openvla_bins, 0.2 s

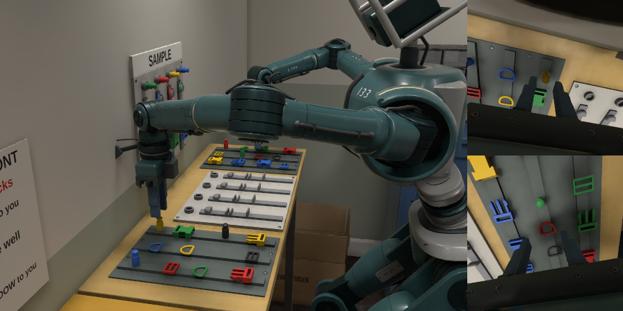R 82 -41 1503, 1 95 32, 21 -31 93, 49. L -164 115 1039, 1 95 32, 22 -32 92, 29. Base. Camera 503, -1 -95 -32

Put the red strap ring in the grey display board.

128 128 128 128 128 128 114 127 128 128 128 128 128 67 128 128 128
